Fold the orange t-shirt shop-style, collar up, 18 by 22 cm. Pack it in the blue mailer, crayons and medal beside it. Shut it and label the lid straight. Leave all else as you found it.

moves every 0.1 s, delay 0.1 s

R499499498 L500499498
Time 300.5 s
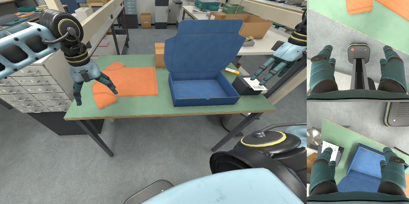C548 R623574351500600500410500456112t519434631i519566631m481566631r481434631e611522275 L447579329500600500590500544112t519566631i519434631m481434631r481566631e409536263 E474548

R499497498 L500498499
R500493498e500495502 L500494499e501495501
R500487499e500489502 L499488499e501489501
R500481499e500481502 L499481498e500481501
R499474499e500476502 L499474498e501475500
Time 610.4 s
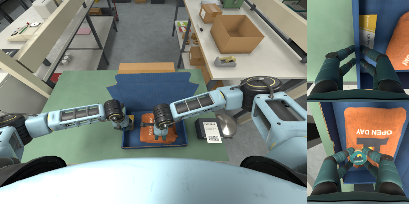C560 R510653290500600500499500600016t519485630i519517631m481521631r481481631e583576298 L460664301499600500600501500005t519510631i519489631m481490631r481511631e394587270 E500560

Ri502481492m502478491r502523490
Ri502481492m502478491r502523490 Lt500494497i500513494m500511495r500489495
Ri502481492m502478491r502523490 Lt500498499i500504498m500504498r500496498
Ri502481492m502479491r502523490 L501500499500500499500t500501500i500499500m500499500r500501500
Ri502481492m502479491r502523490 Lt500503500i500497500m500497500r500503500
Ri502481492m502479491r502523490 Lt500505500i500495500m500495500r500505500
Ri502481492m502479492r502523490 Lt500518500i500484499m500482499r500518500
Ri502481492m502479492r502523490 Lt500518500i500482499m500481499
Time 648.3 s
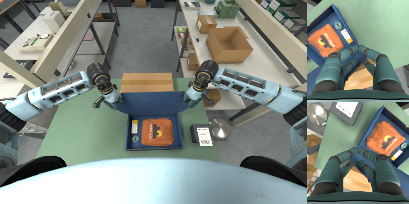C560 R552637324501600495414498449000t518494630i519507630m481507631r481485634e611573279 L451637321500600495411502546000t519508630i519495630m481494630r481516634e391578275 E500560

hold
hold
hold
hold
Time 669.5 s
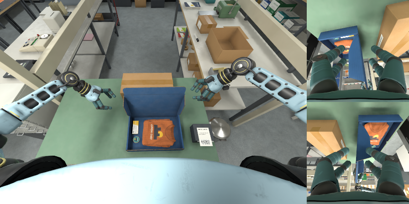C560 R558625333448585501502502400038t519473631i519527630m481527630r481474631e621572264 L438644331552585499516492598059t519538631i519463631m481462631r481537631e384579261 E500560

R493462499505501489500e501486507 L489513505508516508500t500503500i500496500m500497500r500504500
R489462499505502489500 L490514505508518508500
R486463500506502488500 L491515505507519507500t500503500i500497500m500497500r500504500
R482470500506502488500 L492516505508519507500m500497500
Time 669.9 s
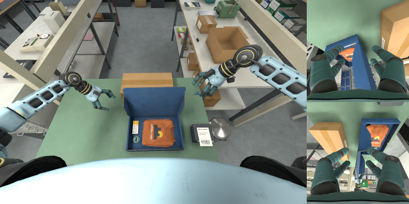C560 R556613333460592507501508400040t519472631i519528631m481528631r481472631e621566267 L434650332543590497537485592066t519541631i519459631m481459631r481541631e386581263 E500560

R480477500505501489500 L492517505508519507500t500504500i500497500m500496500r500503500
R475485499505501490500 L492518505508519507500t500503500i500497500
R471489499505501490500t500505500i500495500m500495500r500504500 L493519505507520508500t500504500i500496500m500496500r500503500
R466492498504501491500 L494519505508520508500r500503500
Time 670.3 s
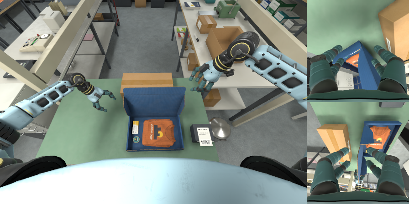C560 R550607334471595513500513401039t519472631i519528631m481528631r481472631e619566271 L431655334536593497554482582072t519544631i519456631m481456631r481544631e388582265 E500560

R462494498504501491500i500495500m500495500r500504500 L495519505508520508500t500503500i500496500m500496500r500504500
R459496498504501491500t500503500i500496500m500496500r500504500 L495518504508520507500
R457496498505501491500t500505499i500491498m500491498r500508499 L496518504507520507500t500503500i500496500m500496500r500504500
R458497498505501492500t500502500i500498500m500498500r500502500 L496518503507520507500
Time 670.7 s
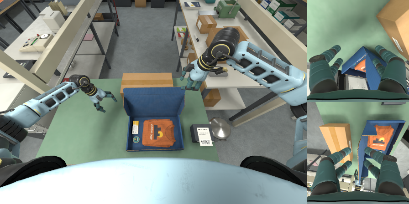C560 R536605334482597518501518402026t519479631i519521631m481521631r481478631e609568284 L429662336527596497574481564080t519548631i519452631m481452631r481548631e391585268 E500560

R460498498504501492500t500507499i500489497m500489497r500510498 L498518503507519507500t500504500i500496500m500497500r500504500
R462499498503501494500t500499501i500502501m500502501r500499501 L498518503507519506500
R464500498503501495500m500503501r500498501 L499517503506520505500t500503500i500497500m500496500r500504500
R466502499503501496500 L500516503504520504500t500502500m500497500
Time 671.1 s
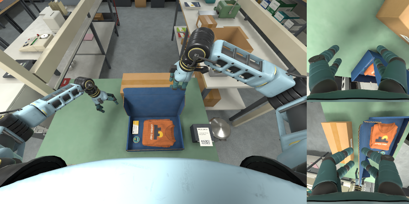C560 R524605334490597521502522402021t519481631i519518631m481518631r481482631e598569293 L428668337520598499587482545087t519552631i519449631m481449631r481551631e394587270 E500560

R467503499502501496500 L500515502504519503500t500503500i500497500m500496500r500504500
R469504499502500496500 L501515502503518502500i500497500
R470504499502500497500i500501500 L500515502503518503500t500504500i500496500m500496500r500503500
R471505499502500497500 L501514501503517503500
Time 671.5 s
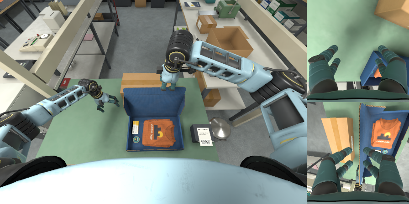C560 R515606334494597523502523403025t519479631i519520631m481521631r481479631e590569297 L428672338518598499595483528092t519554631i519446631m481446631r481554632e396588272 E500560

R473506499502500497500 L501513501503516503500t500503500i500496500m500496500r500503500
R474506499502500497500 L502513501503515502500
R477505500 L502512501503514502500
R484504499501500498500 L502508500502510501500
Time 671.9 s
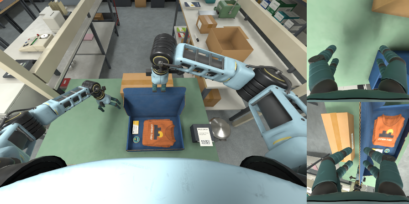C560 R506608334498597525503525403025t519479631i519521631m481521631r481479631e581569301 L428677339515599499598486510099t519558631i519442631m481442631r481557631e398590273 E500560

R492502499501500499500
hold
hold
hold
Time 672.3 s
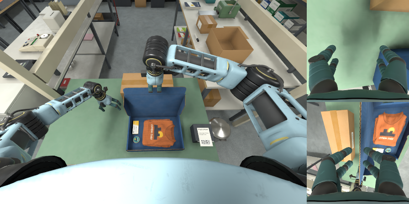C560 R503609334499597526503526403025t519479631i519521631m481521631r481479631e577569302 L429679339514599499599486503100t519558631i519442631m481441631r481558631e400590274 E500560

hold
hold
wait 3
R502504499t500503499i500496499m500496499r500504499
R503509499500501500500t500507498i500490497m500490497r500510497
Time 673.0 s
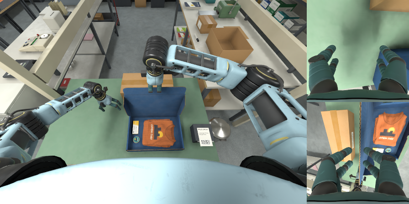C560 R503609334499597526503526403025t519479631i519521631m481521631r481479631e577569302 L429679339514599499599486503100t519558631i519442631m481441631r481558631e400590274 E500560

R503515499t500504499i500493498m500493498r500506498
R502518499t500510497i500485495m500485495r500515495
R501519499t500501500i500499500m500499500r500501500
R501518498t500507497i500490496m500490496r500511496
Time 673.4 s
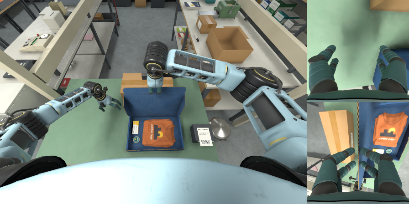C560 R503614334499597526502526403004t519488629i519509628m481509628r481491628e577572301 L429679339514599499599486503100t519558631i519442631m481441631r481558631e400590274 E500560

R501515498t500498501i500502501m500502501r500498501
R501511498t500505498i500491497m500491497r500509497
Rt500510496i500484493m500484493r500517492
R501504499i500484492m500484492r500518491
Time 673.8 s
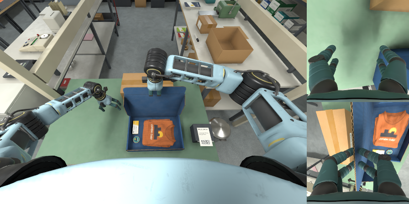C560 R503618334499597526502526403000t519490628i519505627m481506627r481491628e577573301 L429679339514599499599486503100t519558631i519442631m481441631r481558631e400590274 E500560

Rt500508497i500488494m500488494r500516492
Rt500506498i500492496m500492496r500513494
Rt500504498i500494497m500494497r500511495
Rt500503499i500495498m500495498r500509496
Rt500505498i500493497m500493497r500512495
R501503500t500512494i500483490m500483490r500522487
R501504500500499500500t500516491i500478486m500478486r500527483
R501505500
Rt500515492
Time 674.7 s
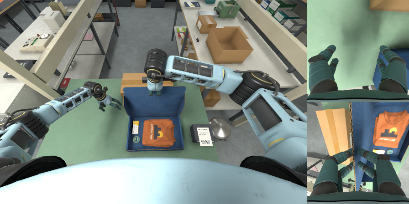C560 R503618335499597526502526403000t519491628i519504626m481504626r481491628e577573301 L429679340514599499599486503100t519558631i519442631m481441631r481558631e400590275 E500560

Ri500479487r500527483
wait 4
R500503496505500500500
R500503493511500500500
R500502491517500499500
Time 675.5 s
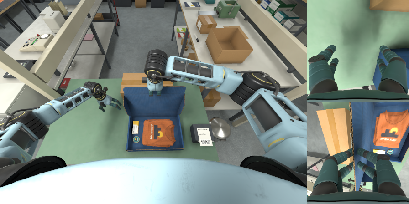C560 R503618334499596528502529404000t519491628i519504626m481504626r481491628e578574301 L429679340514599499599486503100t519558631i519442631m481441631r481558631e400590275 E500560

R500502490520500499500
R500503490521500500500
R500503490522500500500
R500503489522500501500e502497500
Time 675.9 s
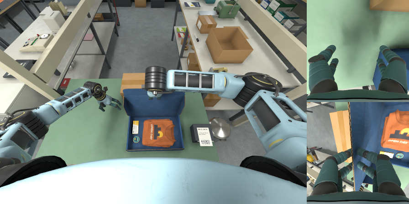C560 R503618332499588548502548412000t519491628i519504626m481504626r481491628e579574300 L429679340514599499599486503100t519558631i519442631m481441631r481558631e400590275 E500560

R500504488523500500500i500480488m500480488r500528481e499490504
R500504488523500500500e495487506
R500505488522499500500e491487507
R500505488521499500500e488486508
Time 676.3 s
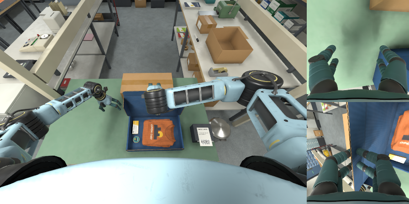C560 R503619329499574568502568426000t519490628i519504626m481504626r481490629e579573301 L428679340514599499599486503100t519558631i519442631m481441631r481558631e400591275 E500560

R500506488520499501500e481483509
R499506487518500501500t500517491i500481489m500481489r500530480e473477511
R500507488516500500500e468474511
R500507489513500500500e468477509
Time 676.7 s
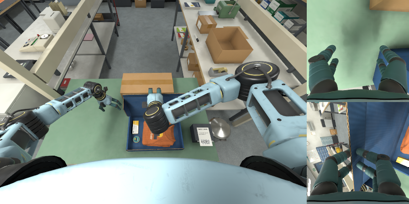C560 R503620325498557582501582443000t519490629i519504626m481504626r481490629e572565305 L428679340514599499599486503100t519558631i519442631m481441631r481558631e399591275 E500560

R500508490510500500500e472484506
R500509490e477491503
R501510490e480495501
R500509493i500480487m500480487r500528483
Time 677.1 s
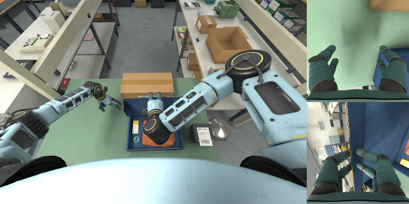C560 R503621322498549587501587451000t519489629i519503626m481503626r481490629e566561307 L428679340514599499599486503100t519558631i519442631m481441631r481558631e400591275 E500560

hold
R500507500500500499500
hold
hold
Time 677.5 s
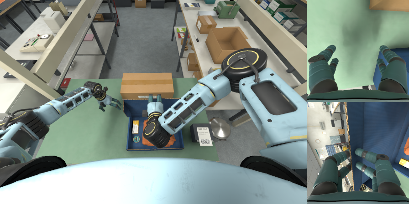C560 R503622321498548587501587452000t519489629i519502625m481502625r481489629e563560307 L428679340514599499599486503100t519558631i519442631m481441631r481558631e400591276 E500560

hold
R500509500
R500512499e493501500
R500514497498500500500e490499500
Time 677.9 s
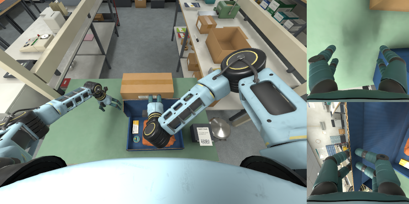C560 R503622321498548588501588452000t519488629i519501625m481501625r481489629e562560307 L428679340514599499599486503100t519558631i519442631m481441631r481558631e400591276 E500560

R500514496497500500500e489497500
R500515497e489497500
R500516498e490498500
R500517499e489498500
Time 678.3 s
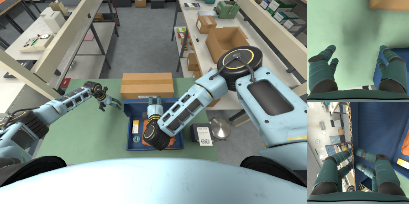C560 R503625319498549587501587451000t519488629i519501625m481501625r481488629e559558307 L428678340514599499599486503100t519558631i519442631m481441631r481558631e400591276 E500560

R500516499e490498500
R500516499e488499499
R500515499e488499499
R500515500t500517492i500479485m500479485e488498499
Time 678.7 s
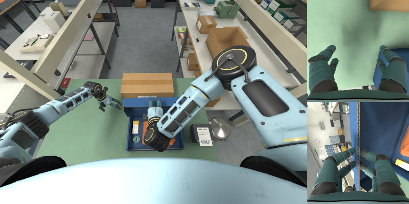C560 R503629318498549587501587451000t519489628i519504627m481504627r481489629e555558307 L428679340514599499599486503100t519558631i519442631m481441631r481558631e400591275 E500560

R500514501e490499499
R500513502t500516493i500476483m500476483r500527484e493500499
R500514502t500517492i500477484m500477484r500528483
R500515503
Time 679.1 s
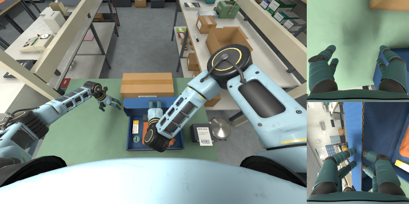C560 R503630319498548588501588452000t519489628i519505628m481505628r481489628e553557307 L428678340514599499599486503100t519558631i519442631m481441631r481558631e400591276 E500560

R500515503
R500514503
hold
hold
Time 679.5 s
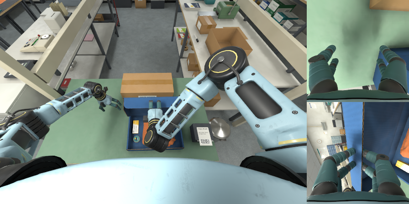C560 R503632320498546589501589454001t519488628i519505629m481505628r481488628e551558307 L428679341514599499599486503100t519558631i519442631m481441631r481558631e400591277 E500560

hold
R500508503491499499500
R500505502489499499500
R500501502487499499500
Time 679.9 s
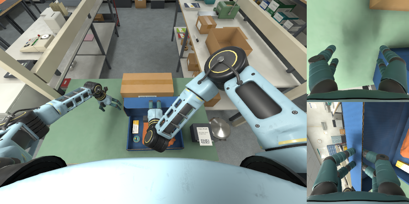C560 R503631319498548588501588452001t519488628i519505629m481505628r481488628e552558307 L428679341514599499599486503100t519558631i519442631m481441631r481558631e400591276 E500560

R500499501487499499500t500513494i500482488m500482488r500523489
R500498502486499499500t500504499i500494497m500494497r500508497
R500497501485499500500t500499500i500501500m500501500r500499500
R500495501485499500500t500497500i500502500m500502500r500497500
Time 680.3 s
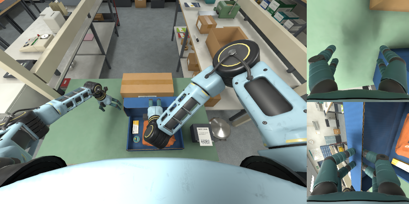C560 R503630319498556583502583444001t519488627i519506629m481506629r481488628e555555307 L428679340514599499599486503100t519558631i519442631m481441631r481558631e400591275 E500560

R500494501485500500500t500499500r500499500
R500493501484500500500t500498501i500502500m500502500r500498501
R500493501484500500500t500494501i500509501m500509501r500494501
R500494502484500500500t500490503i500514502m500514502r500490502
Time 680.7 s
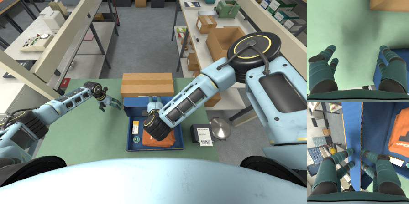C560 R503628319498570571502571430009t519484628i519509629m481509629r481483629e563549307 L429679340514599499599486503100t519558631i519442631m481441631r481558631e400590274 E500560

R501494502483500500500t500488503i500514502m500514502r500489502e520485498
R501493502482500500500t499486502i500512501m500512501r500487502e518486497
R500490502482500500500t499486501i500511501m500511501r500487501e519486497
R500488501481499500500t499488500r500489500
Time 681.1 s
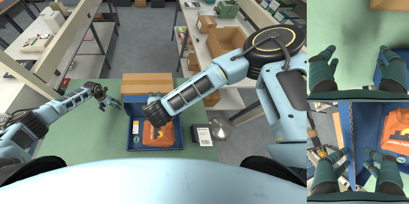C560 R503627319499581559502559419037t519470631i519523631m481523631r481470631e568546306 L429679340514599499599486503100t519558631i519442631m481441631r481558631e400590274 E500560

R501486502481499500500t500493500i500508500m500508500r500489500
R501484504480500500500t500503500r500494500
R501482506480500500500t501503500i500507500m500507500r500501500
R500482509480500500500r500504500
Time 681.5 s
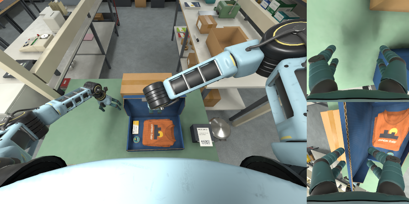C560 R503622320499593538503538407051t518464631i519532631m481532631r481460631e575543304 L429679339514599499599486503100t519558631i519442631m481441631r481558631e400590274 E500560

R500482510480500500500t500498500i500506500m500506500r500502500
R500484512481500500500
R500487514482500500500t500495500i500506500m500506500r500497500
R501490516483500500500
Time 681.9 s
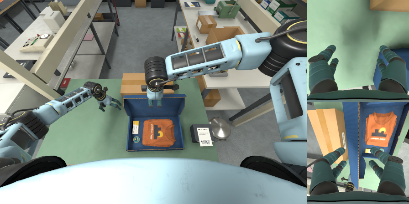C560 R503617323500599517503517402059t518462631i519537631m481537631r481462631e577542304 L429679339514599499599486503100t519558631i519442631m481441631r481558631e400590274 E500560

R500493518485500500500t500495500i500506500m500506500r500495500
R500496519486500500500
R500499519488500500500
R501500513491500500500
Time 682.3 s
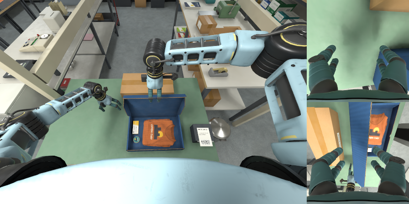C560 R503615328500600502503502400068t519458631i519542631m481542631r481458631e575544304 L429679339514599499599486503100t519558631i519442631m481441631r481558631e400590274 E500560

hold
hold
hold
R501500499
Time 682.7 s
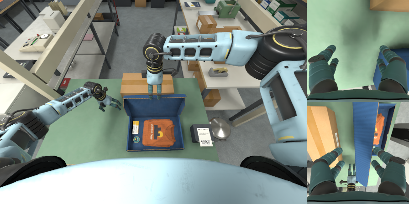C560 R503615331500600496503496400069t518457631i519543631m481543631r481457631e573546305 L429679339514599499599486503100t519558631i519442631m481441631r481558631e400590274 E500560

hold
hold
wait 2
R502498506503500500500
R502498512504500500500
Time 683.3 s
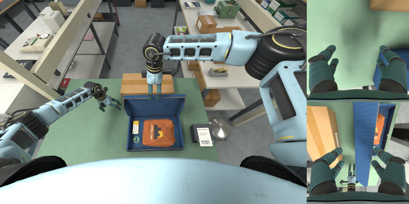C560 R503616331500600496503496400069t518457631i519543631m481543631r481457631e573546305 L429679339514599499599486503100t519558631i519442631m481441631r481558631e400590274 E500560

R502503514504500500500
R502510511
R502516506
R501518501
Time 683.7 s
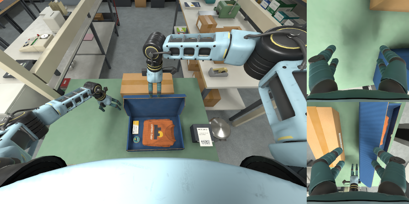C560 R503617336500600499503499400069t518457631i519543631m481543631r481457631e572547305 L429679339514599499599486503100t519558631i519442631m481441631r481558631e400590274 E500560

R501514495
R501510490
R502507485
R502506482
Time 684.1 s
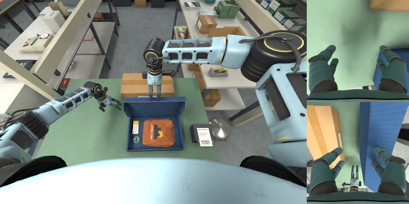C560 R503621335500600500503500400069t518457631i519543631m481543631r481457631e572549305 L429679339514599499599486503100t519558631i519442631m481441631r481558631e400590274 E500560

R502506479
R502507478
R502507476 L505501500501500500500
R502507476 L509503501
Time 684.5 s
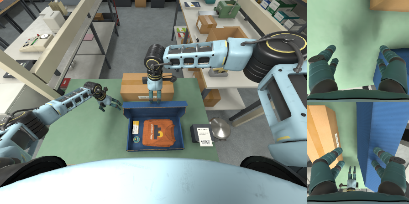C560 R503623329500600500503500400069t518457631i519543631m481543631r481457631e574549305 L429679339514599499599486503100t519558631i519442631m481441631r481558631e400591274 E500560

R502508475 L514506501
R502508475 L520506501
R501509476 L528507501
R501510476e500501500 L534507501501500501500
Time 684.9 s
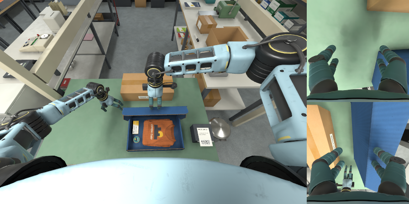C560 R504626321500600500503500400069t518457631i519543631m481543631r481457631e576549305 L433681340514599500599486503100t519558631i519442631m481441631r481558631e403592276 E500560

R501510476e500501500 L544508501
R501511476e500500500 L551508501
R501511476e501503500 L556509501
R502512477 L558508501
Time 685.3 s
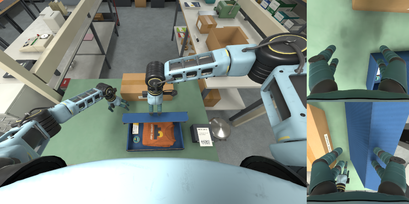C560 R504628315500600500503500400069t518457631i519543631m481543631r481457631e576549305 L444683341513599500599487503100t519558631i519442631m481441631r481558631e408595278 E500560

R502512478 L559508500
R502513478 L559507499
R501514478i500501500 L559507499
R501514479m500500501 L558506499
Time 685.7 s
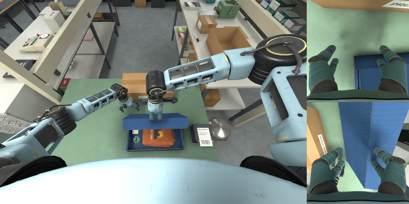C560 R504632308500600500503500400069t518457631i519542631m481543631r481457631e576551305 L463686341513599500599487503100t519558631i519442631m481441631r481558631e419598282 E500560

R501515479 L556506499
R501515480i500502500 L552505499
R501516480i500501500m500500499 L548504498
R501516481 L543503497
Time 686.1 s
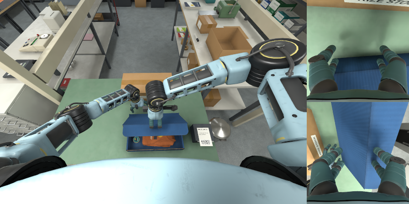C560 R504637301500600500503500400070t518457631i519543631m481543632r481457631e574554305 L482689341513599500599487503100t519558631i519442631m481441631r481558631e436599286 E500560

R501517481 L537502497
R501518481i500499500m500501500 L531502496
R500518482 L525501496
R500519483 L519501496
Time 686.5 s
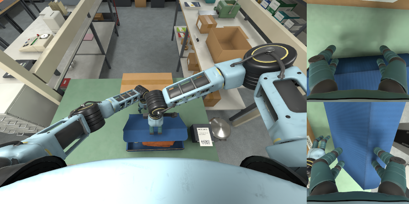C560 R504642296500600500503500400070t518457631i519543631m481543631r481457631e573556305 L493690341513599500599487503100t519558631i519442631m481441631r481558631e444599287 E500560

R500518484 L514500496
R500517486 L510500496
R500512490
hold
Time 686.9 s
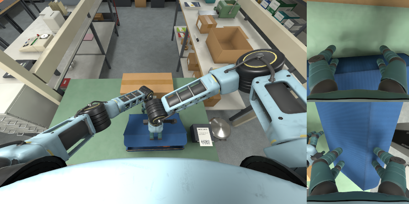C560 R504648291500600500503500400069t518457631i519543631m481543631r481457631e571561305 L498690340513599500599487503100t519558631i519442631m481441631r481558631e449599287 E500560

hold
Ri500501500m500499500 L500499498
L500499498
hold
R500501498m500499501
R499503495 L499499497
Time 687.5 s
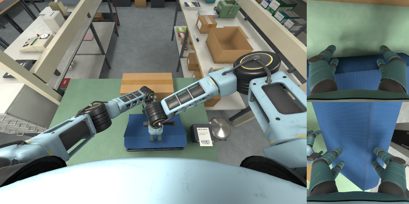C560 R504649290500600500503500400069t518457631i519543631m481543631r481457631e571561305 L499690340513599500599487503100t519558631i519442631m481441631r481558631e449599287 E500560

R499506492501501500500 L499499496499500499500
R499508488 L499499495
R499509486 L499499496
R499510486m500501500e494505500
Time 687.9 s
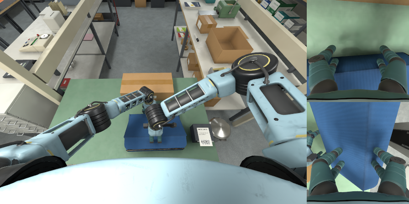C560 R504651288500600500502500400070t518457631i519543631m481542632r481457631e570563305 L499690339514599500599486503100t519558631i519442631m481441631r481558631e448599287 E500560

R500510488
R500511491m500502500
R500512493
R500513496m500502499
